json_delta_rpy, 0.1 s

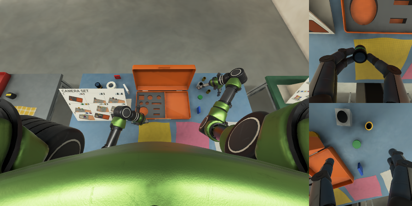R 496 -412 144, 0 0 -100, -32 -95 0, 126, tips 0 -75 146, 12 74 147, -12 74 147. L 263 99 113, 0 0 -100, -7 -100 0, 26, tips 0 22 145, 12 -22 146, -12 -20 146. Base. Head 0 69. Camera 88 -1 939, 36 0 -93, 0 -100 0

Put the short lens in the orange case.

{"right": {"position": {"x": 4.0, "y": 0.0, "z": -2.1}, "rotation": {"roll": 0.1, "pitch": 0.0, "yaw": -0.5}, "grip": 0.99, "thumb": {"thumb_x": 0.0, "thumb_y": 3.0, "thumb_z": 2.0}, "index": {"index_x": 0.0, "index_y": -3.0, "index_z": 1.0}, "middle": {"middle_x": 0.0, "middle_y": -3.0, "middle_z": 1.0}}, "left": {"grip": 0.09}}
